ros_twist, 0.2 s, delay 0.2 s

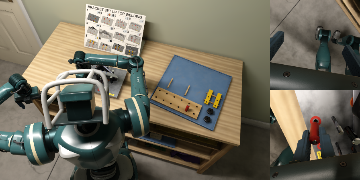R 466 -23 95, -1 0 -100, 83 -55 -1, 17. L 347 269 156, 0 0 -100, 0 -100 0, 110. Base. Camera -363 -70 1200, 52 -17 -84, -29 -96 1

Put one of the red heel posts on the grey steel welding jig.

right_twist: {linear: {x: 0.002, y: -0.004, z: -0.004}, angular: {x: 0.00, y: 0.00, z: 0.00}}
right_gripper: {position: 0.000}
left_twist: {linear: {x: 0.000, y: 0.000, z: 0.000}, angular: {x: 0.00, y: 0.00, z: 0.00}}
left_gripper: {position: 0.110}
cmd_vel: {linear: {x: 0.000, y: 0.000}, angular: {z: 0.00}}
